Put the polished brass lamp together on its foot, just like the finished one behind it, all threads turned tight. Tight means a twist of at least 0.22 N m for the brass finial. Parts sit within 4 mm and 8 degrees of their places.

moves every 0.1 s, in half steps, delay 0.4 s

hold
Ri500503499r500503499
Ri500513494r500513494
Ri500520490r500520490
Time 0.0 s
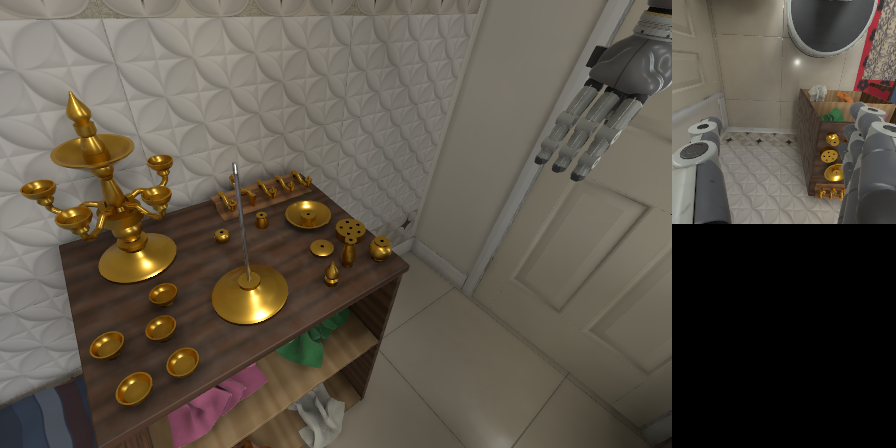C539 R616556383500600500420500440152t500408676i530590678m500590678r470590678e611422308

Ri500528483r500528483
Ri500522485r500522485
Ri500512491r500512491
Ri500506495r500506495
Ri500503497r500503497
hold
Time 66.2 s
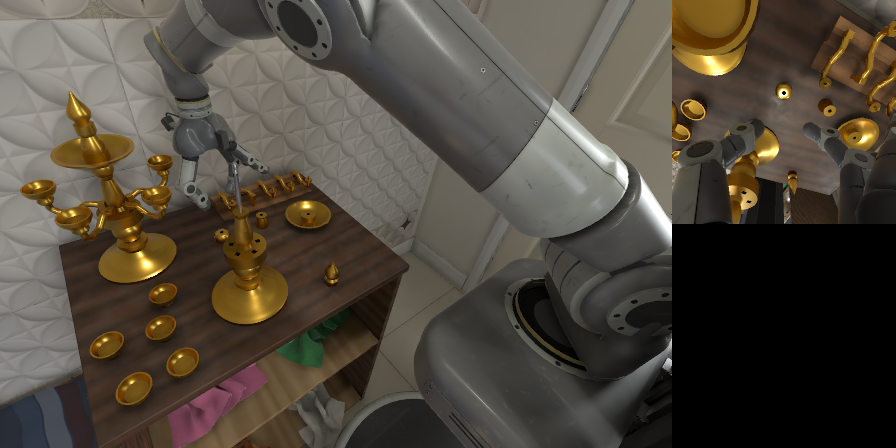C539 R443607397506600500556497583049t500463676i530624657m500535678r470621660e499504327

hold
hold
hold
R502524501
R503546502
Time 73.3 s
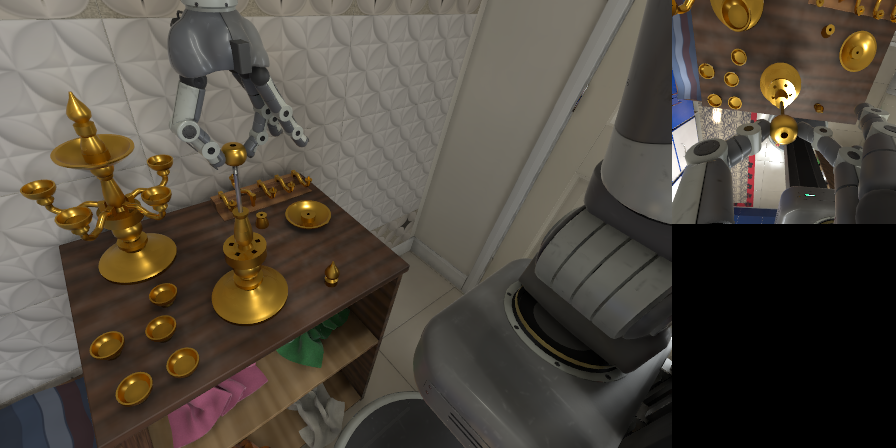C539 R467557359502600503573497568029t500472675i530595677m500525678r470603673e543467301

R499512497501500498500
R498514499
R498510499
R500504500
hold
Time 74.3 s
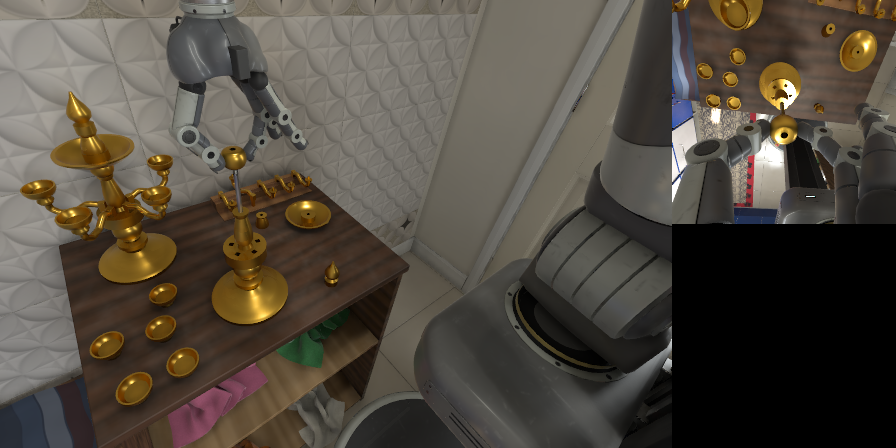C539 R466559359503600503573496568029t500472675i530595677m500525678r470603673e542467300

R501552498
R501552498
R502546501
R500538500
R501530498
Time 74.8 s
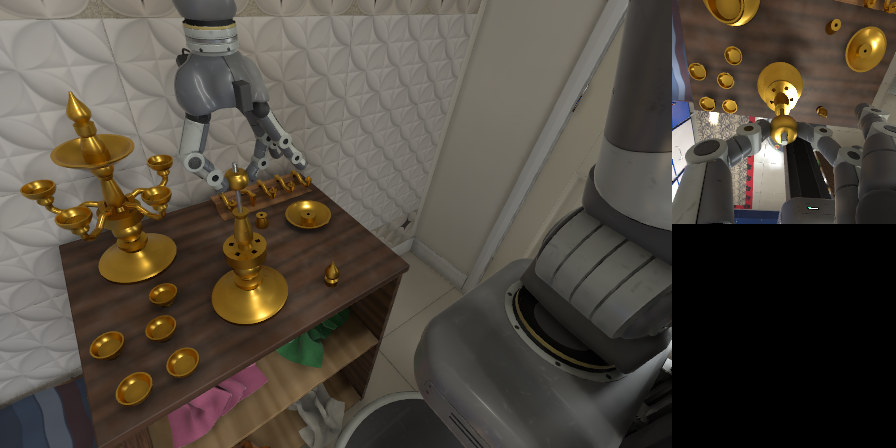C539 R466569359503600503573496568029t500472675i530595677m500525678r470603673e538469299

R501520498
R502508501
hold
hold
R503506499t500514496m500478493
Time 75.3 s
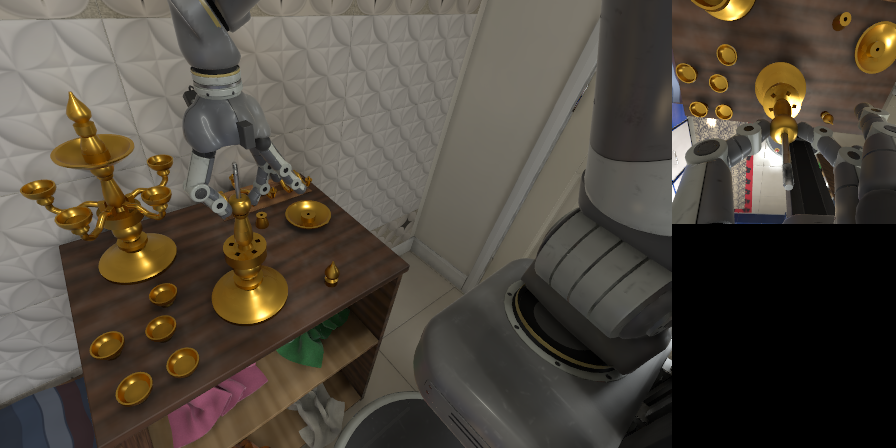C539 R466581359503600503573496568029t500472675i530595677m500525677r470603673e533472299

Rt500497504i500498500m500495501r500500499
Rt500468508i500497501m500521506r500495502
Rt500448504i500496501m500549504r500490503
Rt500446498m500560499r500494501
Rt500462494m500537497r500497500
Rt500478494m500520495r500499499
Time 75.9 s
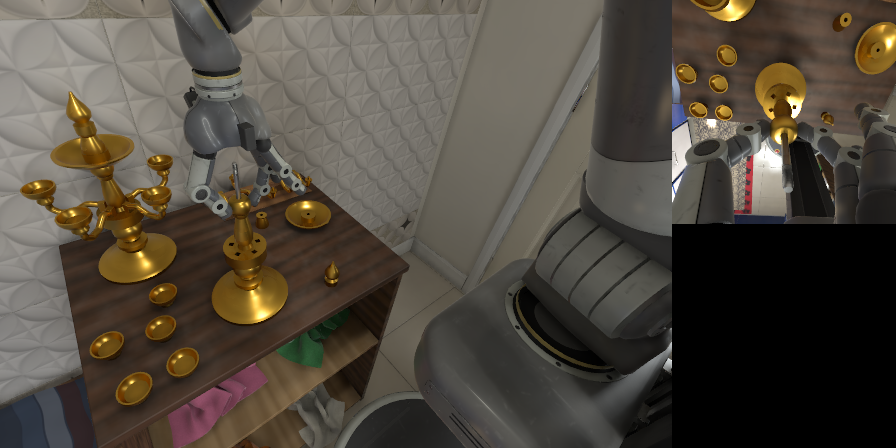C539 R466581359503600503573496568031t500471676i530594677m500525678r470602674e533472299

Rm500511496r500499500
R500500500m500509497
R496492507498494499500t500497499m500505499
R488478521498482499500
R483474534499472497500
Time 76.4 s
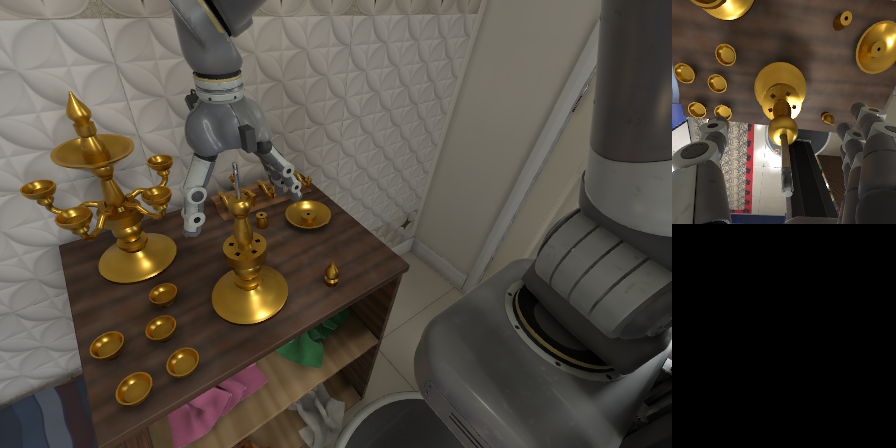C539 R467582359503600503573496568145t500413678i530590678m500582681r470591678e533472299

R482476540499468497500
R482484540499468497500t500508500i500491500m500491500r500491500
R484488541500466500500t500512500i500487500m500488500r500488500
R485490540500466500500i500488500m500489499r500488500
R485494540501468498500t500509499i500489500m500490499r500489500
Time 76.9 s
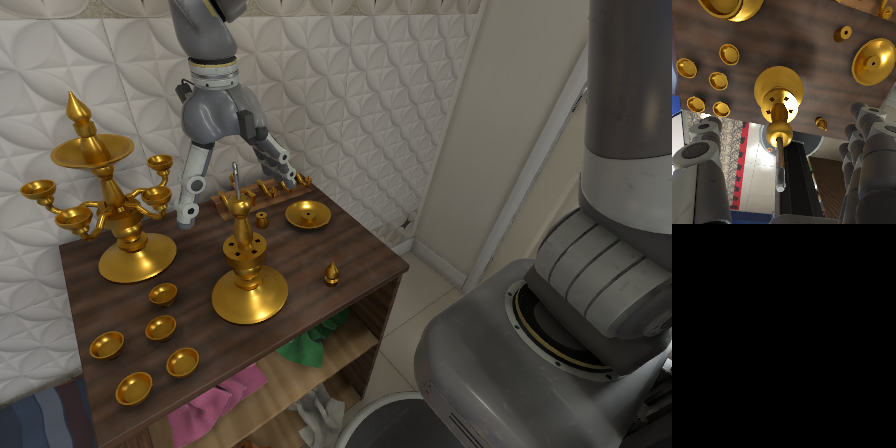C539 R465578363504600503564496577152t500407676i530590678m500591678r470590678e532472301

R486498538499468497500t500507499i500488500m500489500r500489500
R485500535499468497500t500507499i500488500m500488500r500489500
R487502536501468498500t500507500i500489500m500488500r500489500
R489502535501466498500t500508500i500488500m500488500r500489500
R490504534500466500500t500508500i500488500m500488500r500488500
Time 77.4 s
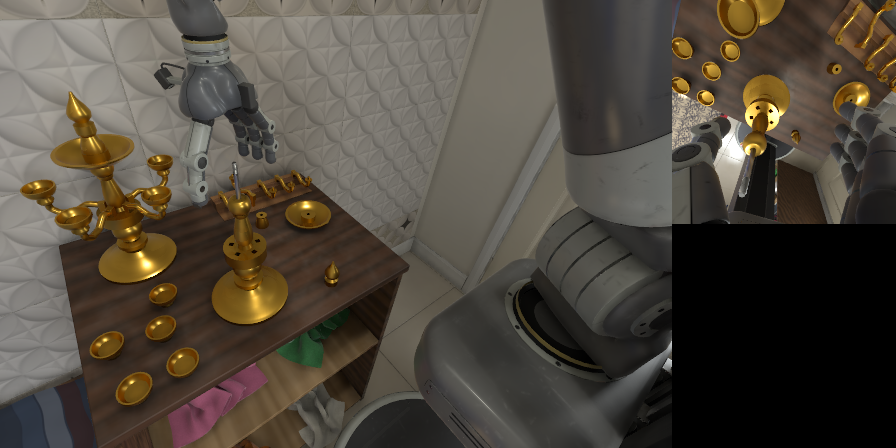C539 R460575374505600504537495593133t500420676i530575678m500576678r470576678e526475309

R489506533500468500500t500509500i500488500m500488500r500488500
R490506534503468499500t500510500i500488500m500488500r500488500e485512515
R490508531503468499500t500510500i500488500m500488500r500488500
R490510531501468498500t500511500i500488500m500488500r500488500
R491510532501468498500t500511500i500488500m500488500r500488500
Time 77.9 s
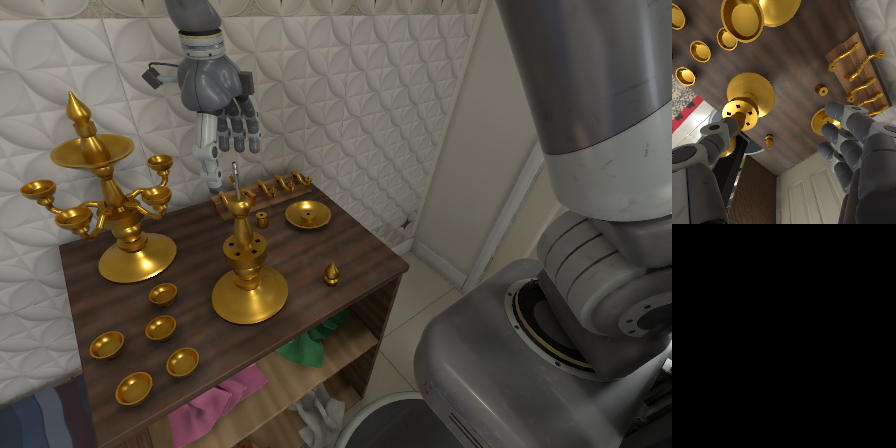C539 R456575384506600505505495600104t500430676i530557678m500558678r470558678e522479316

R492510530503468499500t500511500i500488500m500488500r500488500
R492510527503468499500t500511500i500488500m500488500r500488500
R489510528502466501500t500511500i500488500m500488500r500487500
R490512531502466501500t500512500i500489500m500488500r500488500
R492512527501468498500t500512500i500494500m500495500r500494500
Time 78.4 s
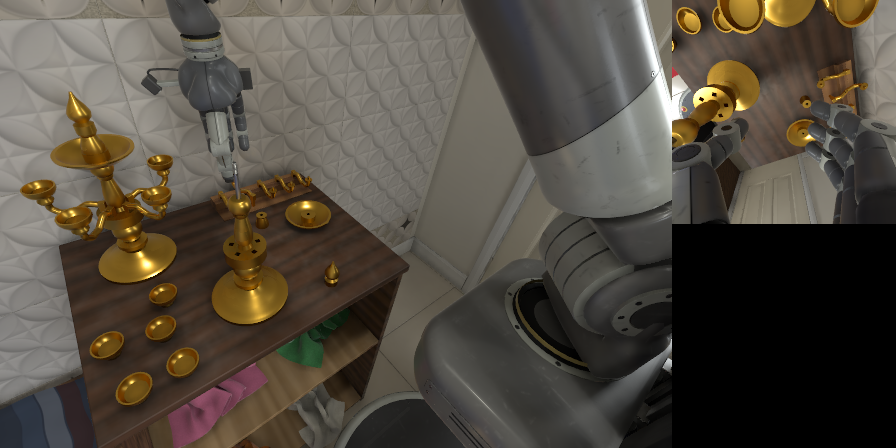C539 R454578393505600507474494596073t500444676i530539678m500540678r470540678e518482321

R491512525503468499500t500512500i500496500m500495500r500495500
R490514526503468499500t500513500
R492514527503466499500t500513500
R491514529502466501500t500503499i500498499m500498499r500498499
R490516526502468501500t500508497i500495498m500495498r500495498
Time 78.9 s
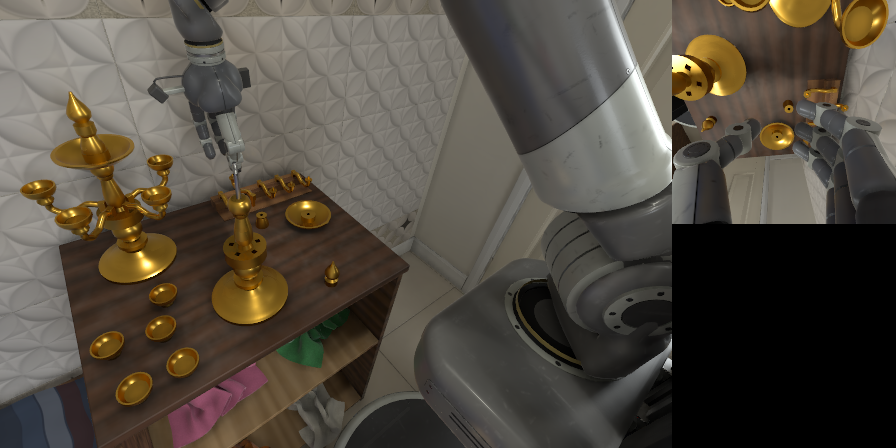C539 R451581401504599510445494583040t500460676i530523678m500523678r470523678e517485328

R491516525503468499500t500502499i500499500m500499500r500499500
R488516525503468499500t500508499i500498500m500498500r500498500
R489518524502466501500t500511497i500496499m500496499r500496499
R491520525502466501500t500511496i500495498m500495498r500495498
R489518524502468501500t500498502i500503501m500503501r500503501
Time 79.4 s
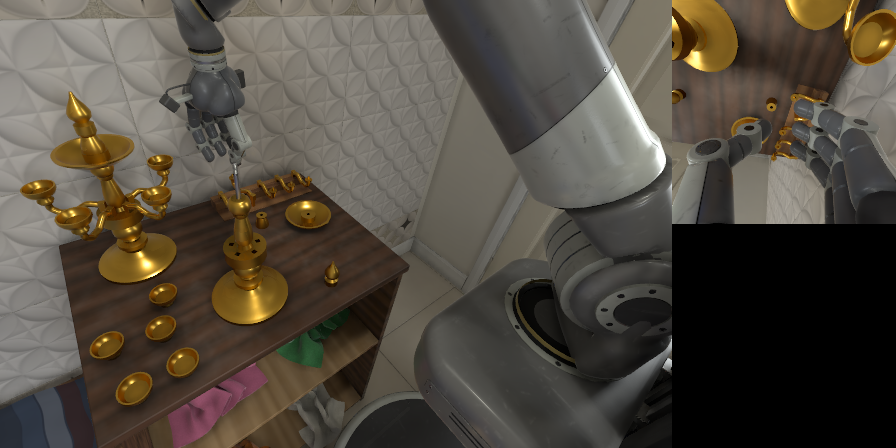C539 R448585408501599513421493561023t500473675i530520677m500520677r470519678e516488334

R486520522503468502500t500494503
R487522523503468502500
R489524524502466501500
R488524521502466501500r500501500
R488528521503468502500
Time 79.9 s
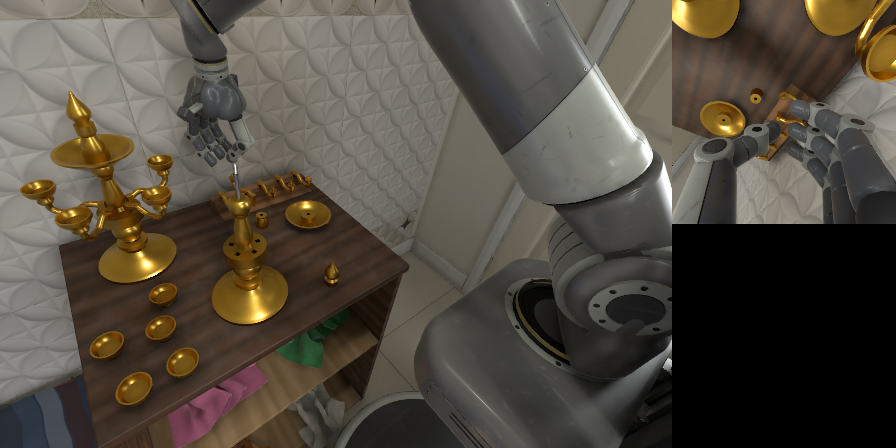C539 R445590415497599514406492534009t500484673i530516676m500516676r470516677e515491340

R489530516502468501500
R489530516501466503500
R490534517501466503500
R492536514503468502500e498516520
R493538512503468502500e498516520
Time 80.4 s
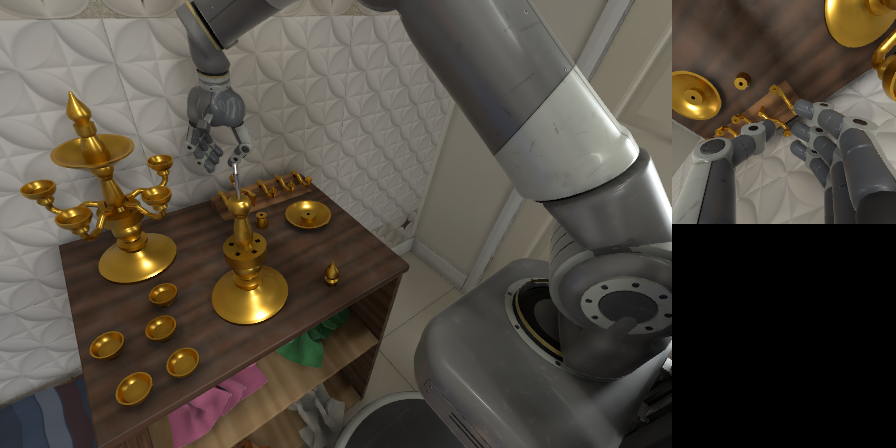C539 R441597421492599515400491502019t500478676i530520678m500520678r470520678e515495347

R494540510501468503500e501518526
R494542510501468503500
R496546507501466503500
R495548504501468503500
R500550504502470501500
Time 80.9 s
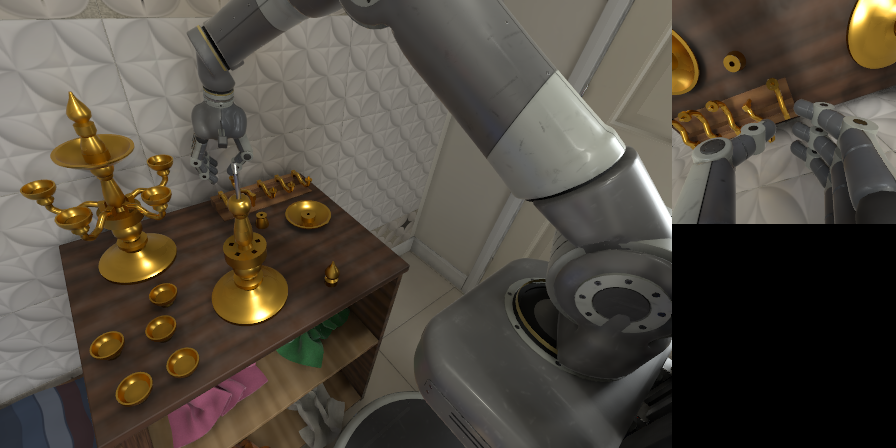C539 R439606425487598513405491471020t500478676i530520678m500520678r470521678e514500354

R499538502502478501500
R500516500
hold
hold
hold
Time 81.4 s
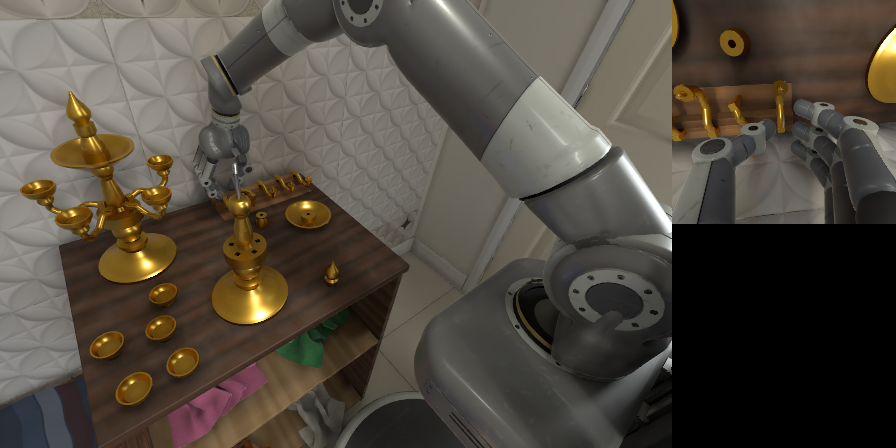C539 R437619427482598508418490443020t500478676i530520678m500520678r470521678e515507362

hold
R501520503
R501538503
R501542503
R500530500
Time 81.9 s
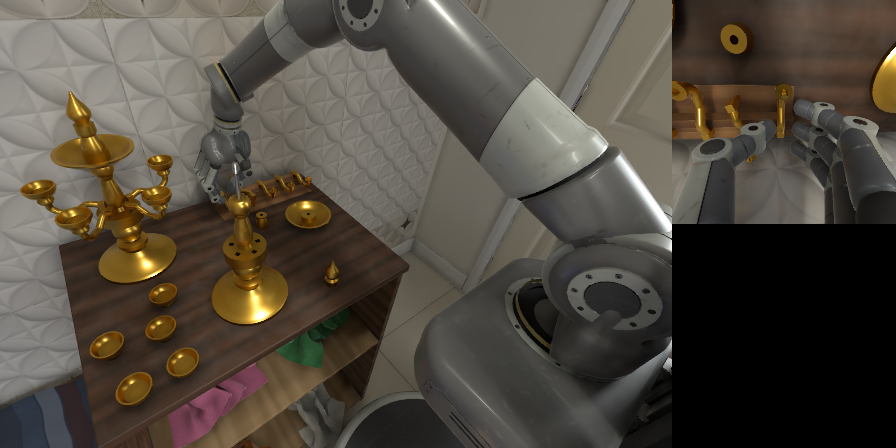C539 R437622427481598508421490440020t500478676i530520678m500520678r470521678e515508363

R500516500
hold
hold
Rt500504500i500495500m500496500r500495500
Rm500495500
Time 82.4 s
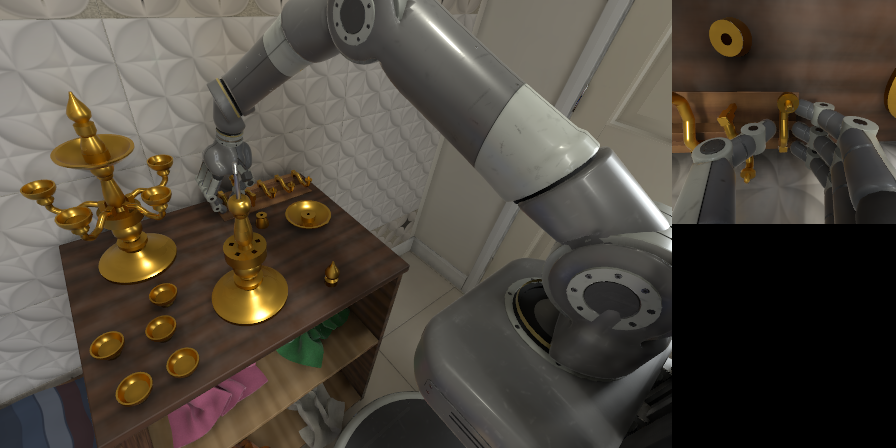C539 R437630427481598508421490440020t500478676i530520678m500520678r470521678e514512365

Rt500505500i500494500m500495500r500495500
Rt500504500i500494500m500495500r500494500
Rt500504500i500494500m500495500r500494500
Rt500499500i500499500m500494500r500500499
Rt500507497i500497498m500497498r500496498
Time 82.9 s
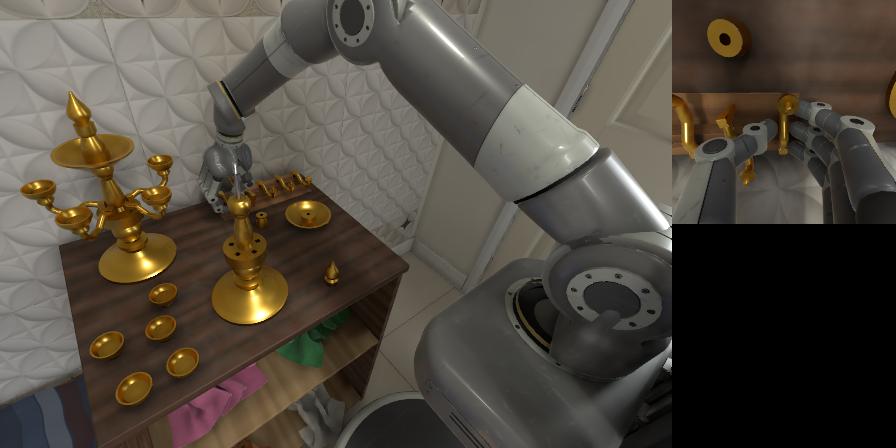C539 R437630427481598508421490440013t500480676i530516678m500517678r470517678e514512365

Rt500514494i500493497m500494497r500493497
Rt500520491i500490496m500492496r500489496
Rt500518492m500491496
Rt500518492i500490496
hold
hold
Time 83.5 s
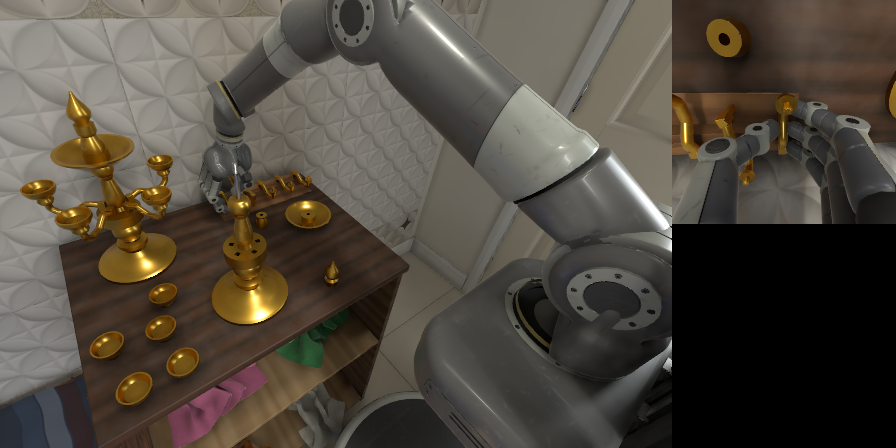C539 R437630427481598508421490440007t500483675i530513678m500514678r470514678e514512365

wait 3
R502498501
hold
hold
R503488499
R503474499
R503458499500498500500
R509448496500494500500
R532442484498486499500
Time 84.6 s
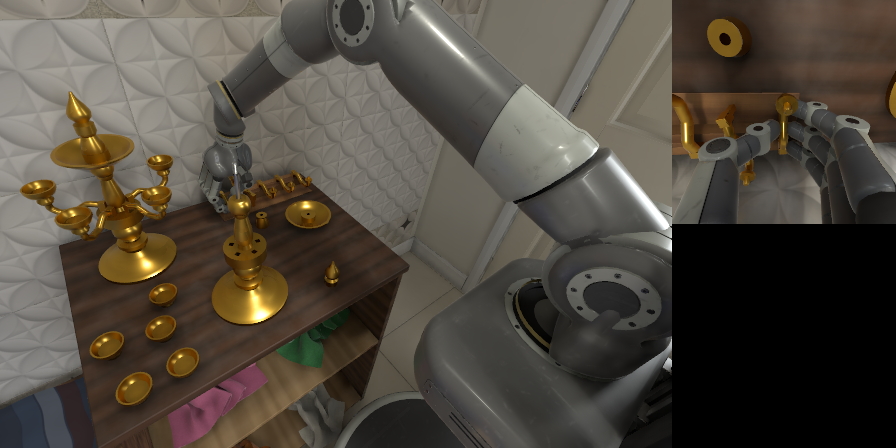C539 R437630427481598508421490440006t500484675i530513678m500514678r470514678e514512365

R560442467498478499500
R581454458498472499500
R589470447498472499500
R592482442498480499500
R591486436497488496500e555438462
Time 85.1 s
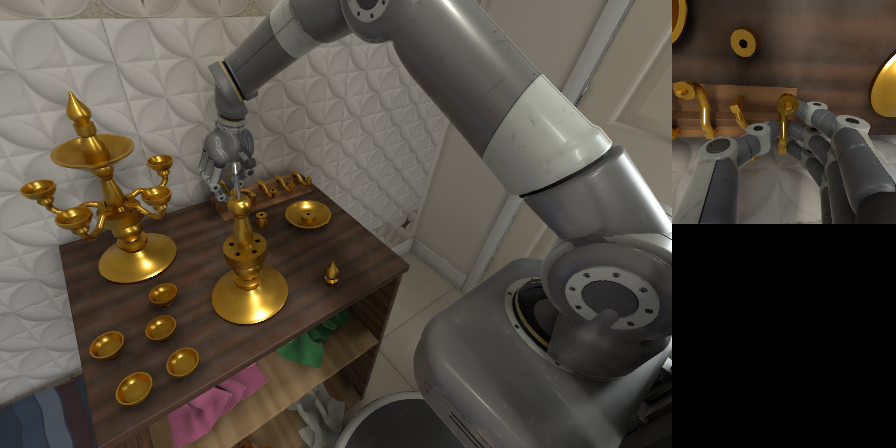C539 R441619426481598506424490436006t500484675i530513678m500513678r470514678e519504363

R588486432e549444454
R584486428
R581482424
R575478418497500496500
R567474414
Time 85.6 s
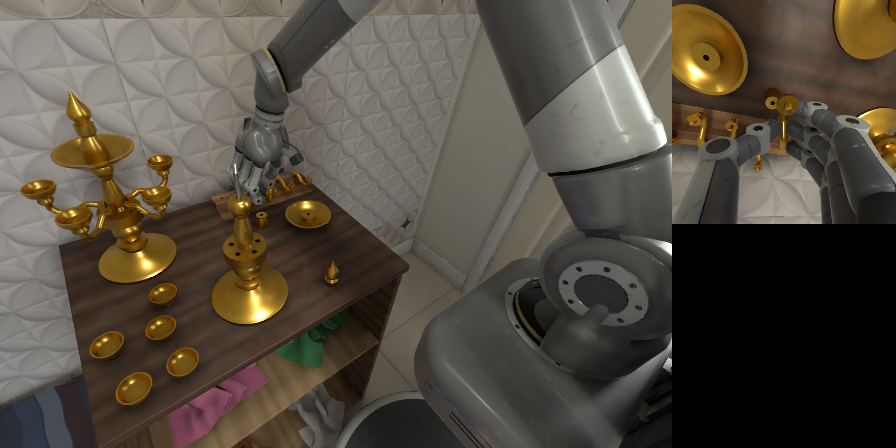C539 R464611411480598503439490422006t500484675i530513678m500513678r470514678e536484357

R559472411497500498500
R550468406497500498500
R538466402497500496500
R517464400497500496500
R494464400
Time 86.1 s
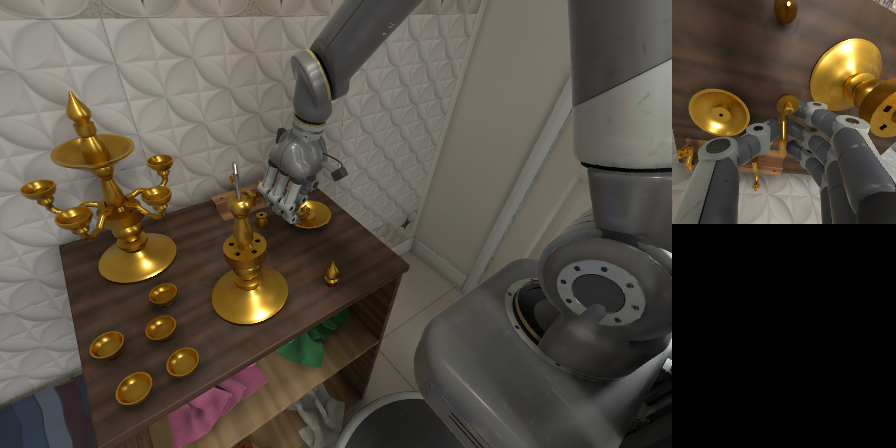C539 R485605390482598502439490421006t500484675i530513678m500513678r470514678e551469341

R464466409497500498500
R438472422
R434484445
R448498466
R471500486498500499500
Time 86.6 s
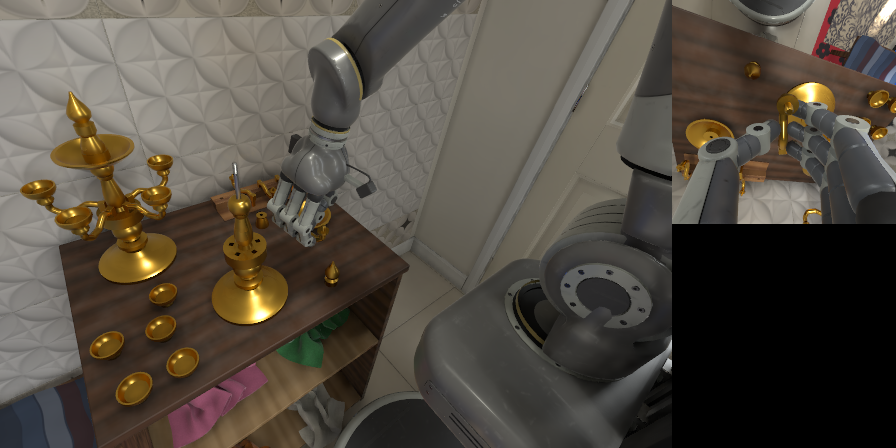C539 R492596363482598501439490422006t500484675i530513678m500513678r470514678e565461321

R490500497
hold
hold
R500508500500498500500
R500516500
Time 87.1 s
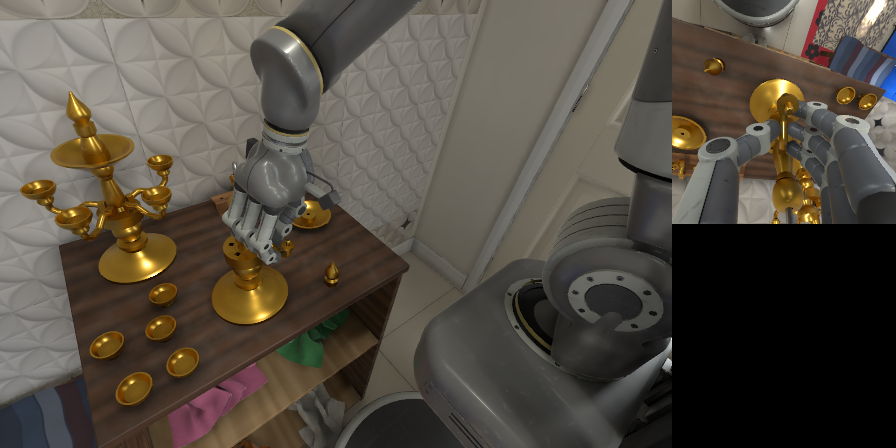C539 R479593350484599500439490422006t500484675i530513678m500513678r470514678e561462321

R500516500
R500514500
R500512500
R500510500
R503506499498500499500
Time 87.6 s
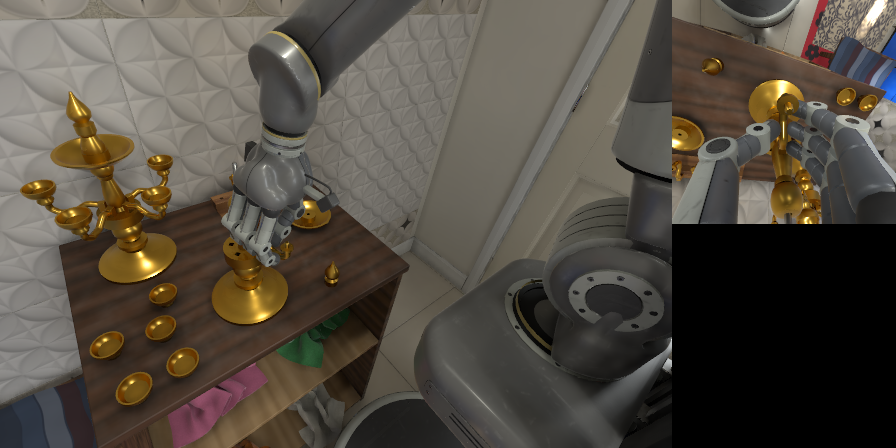C539 R479594350484599500439490421006t500484675i530513678m500513678r470514678e560462322

R503502499
hold
hold
R500504500499500497500
R499508502497500496500
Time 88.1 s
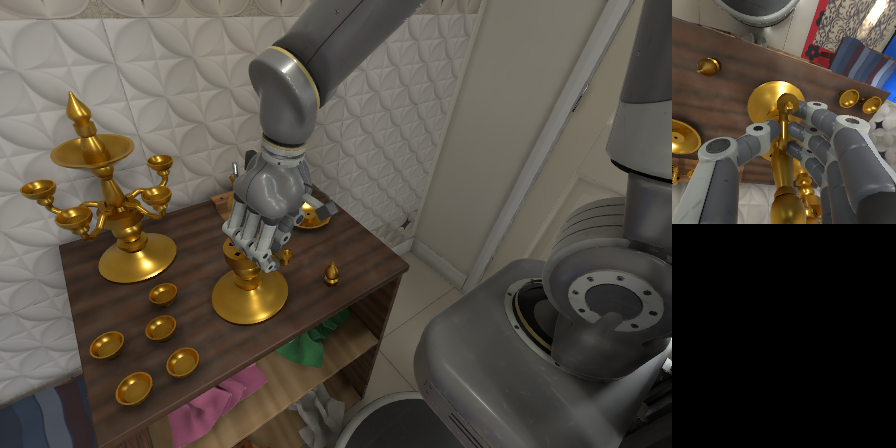C539 R479598350484599499439490421006t500484675i530513678m500513678r470514678e558463323

R498512503497500496500
R499514502
hold
R500502500
hold
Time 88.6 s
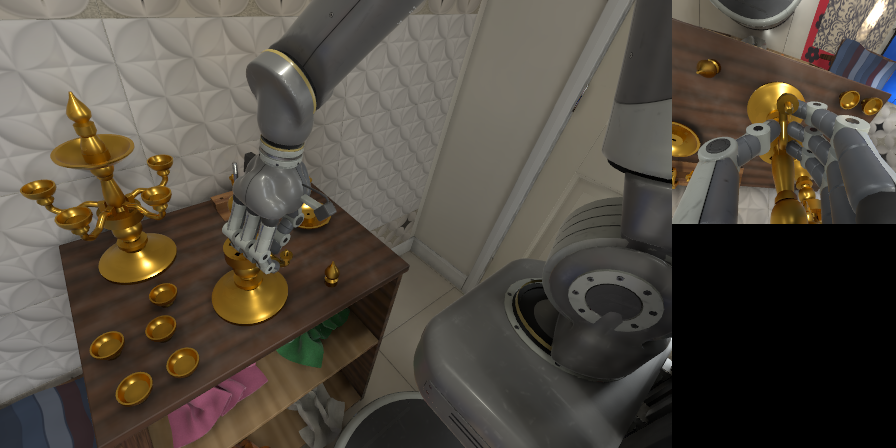C539 R478599351486599498439490421006t500484675i530513678m500513678r470514678e556463324

hold
Rt500513494i500492497m500493497r500493497
Rt500505498i500497499m500498499r500497499
Rt500499500i500501500m500501500r500501500
Rt500498500i500502500m500502500r500502500
Rt500497500i500503500m500503500r500503500
R499500502t500496500i500504500m500504500r500504500
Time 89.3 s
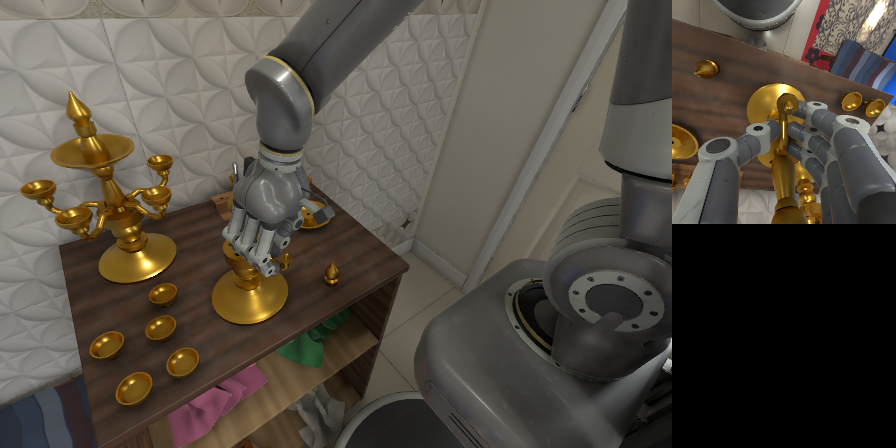C539 R478600350486599498439490421007t500484675i530513678m500513678r470514678e555464325

Rt500494500i500507500m500506500r500505500
Rt500496500
hold
hold
Rt500501500i500500499m500499500
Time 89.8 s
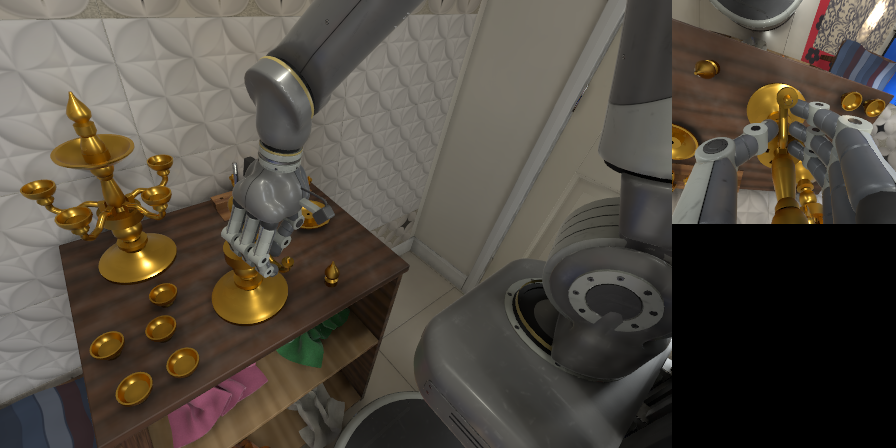C539 R478601351486599498439490421014t500480675i530516678m500517678r470517678e555464325

Rm500499500
R500496500
R503472499
R510446503
R531432510499500502500i500500501
R552438522t500499500i500501501
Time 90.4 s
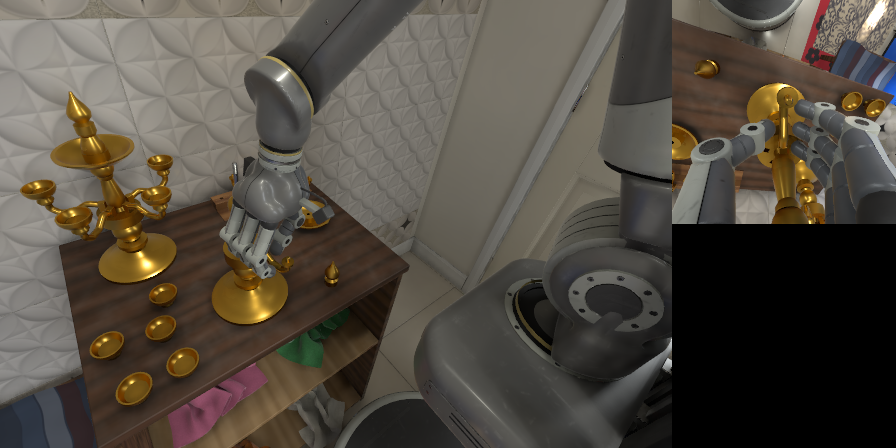C539 R478601351486599498439490421021t500477675i530521677m500521678r470521678e555464325

R564474545499500502500t500500501i500499500r500499500
R565510568i500499500
R547526588499500502500
R528522598
R509516603499500502500
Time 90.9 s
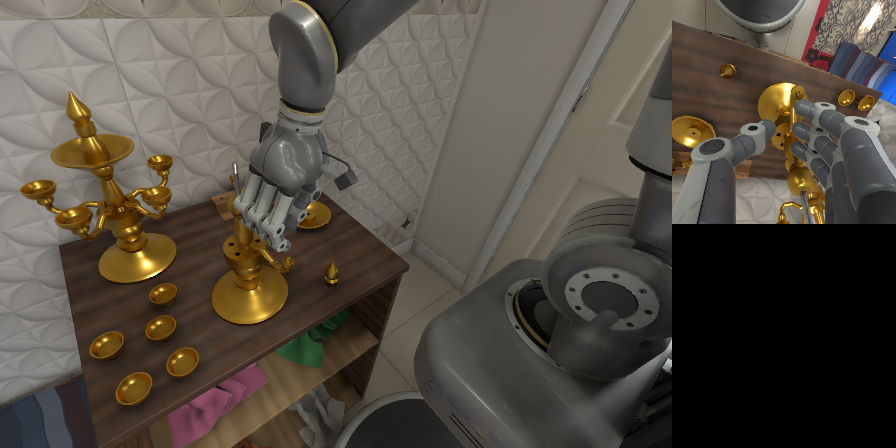C539 R486586354484599498439489421020t500477675i530522678m500521678r470521678e566461318

R494514604
R483518605501502503500
R476520601503504504500
R468522599503506504500
R461526595503510504500e453536563
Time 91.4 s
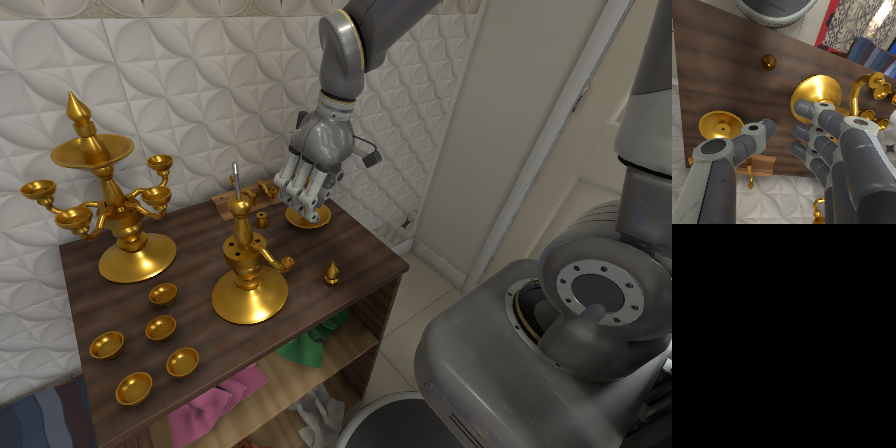C539 R495592379482598496440486421020t500477676i530521678m500521678r470520678e564462326

R454532591503516504500
R449536586503518504500
R449540584503520504500
R446542580503520504500
R443544578503518504500
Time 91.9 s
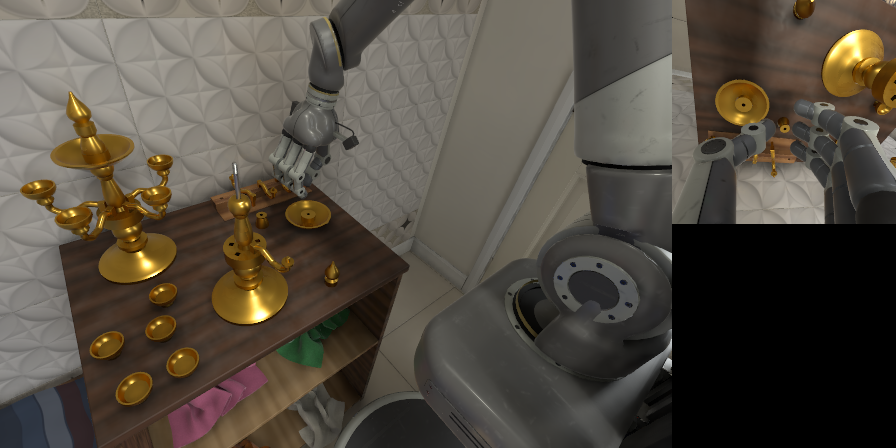C539 R487598407480598498435485425020t500477676i530521678m500521678r470520678e553471345

R442546575503516504500
R441550573502512505500
R443550569
R454544554503502504500
R466534536
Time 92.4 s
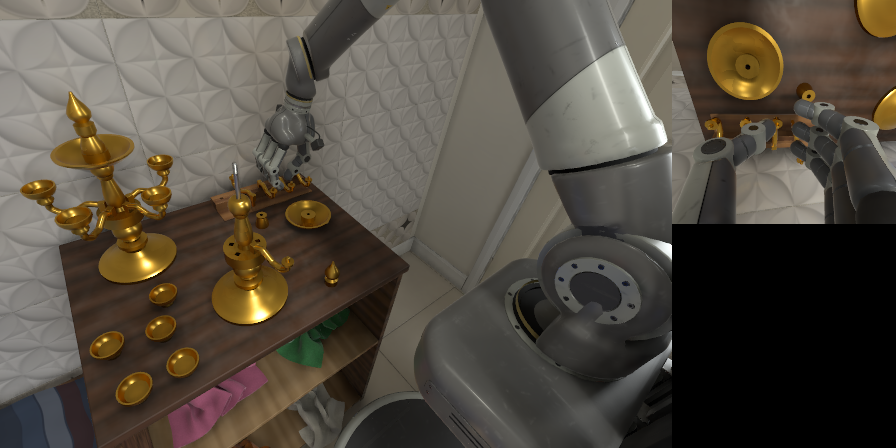C539 R473610430478598501424484437020t500477676i530521678m500521678r470520678e539486362

R481516517
hold
R498498499
hold
hold
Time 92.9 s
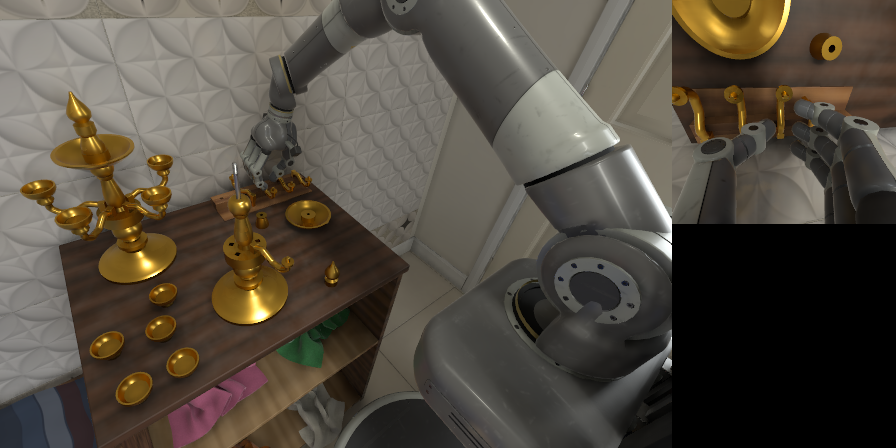C539 R461621445477597502422483440020t500477676i530521678m500521678r470520678e530505374

hold
R498498499
hold
hold
hold
R499520502e491510500
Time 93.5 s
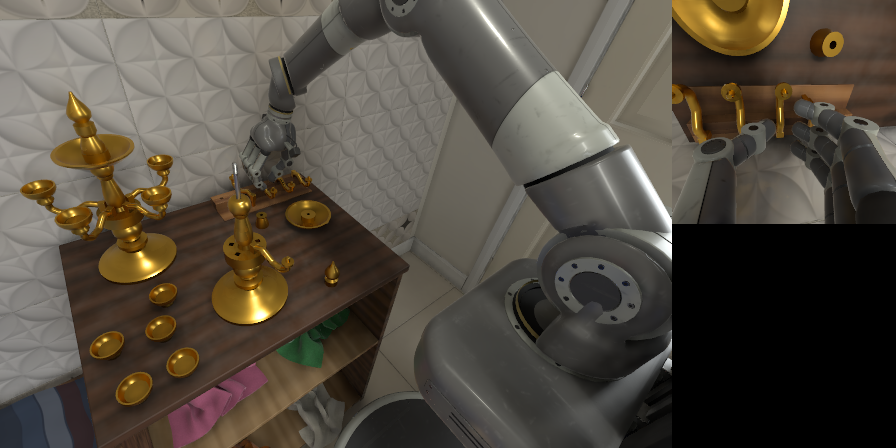C539 R461621445476597503422483440020t500477676i530521678m500521678r470520678e530505375

R499538502
R500542500
R502530501
R503516499
hold
R500500500
